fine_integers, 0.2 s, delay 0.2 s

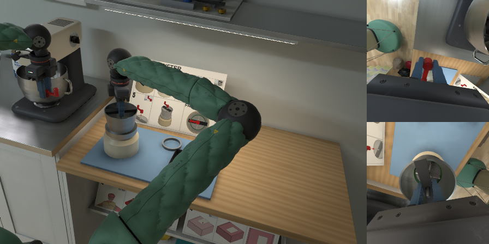R 757 -208 193, 0 0 -100, -93 -36 0, 22. L 735 61 255, 0 0 -100, 97 -25 0, 23. Camera -309 -424 872, 84 -2 -55, 4 -100 9
75659,-20818,19287,-25865,17808,-63,2177,73464,6108,25493,24832,19232,21,2310

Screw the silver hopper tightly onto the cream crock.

75676,-20825,19118,-20988,23280,37,42,73479,6088,25499,24830,19229,20,0
